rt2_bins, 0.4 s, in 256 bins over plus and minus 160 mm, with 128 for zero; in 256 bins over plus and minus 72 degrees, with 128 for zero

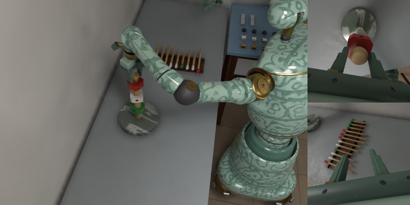R 653 -177 265, 37 69 -62, 88 -48 0, 46. L 529 493 312, 0 0 -100, 0 -100 0, 44. Base. Camera -136 1103 1232, 43 -47 -77, -74 -67 -1

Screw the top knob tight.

0 128 128 128 128 128 128 147 128 128 128 128 128 213 152 128 128 128
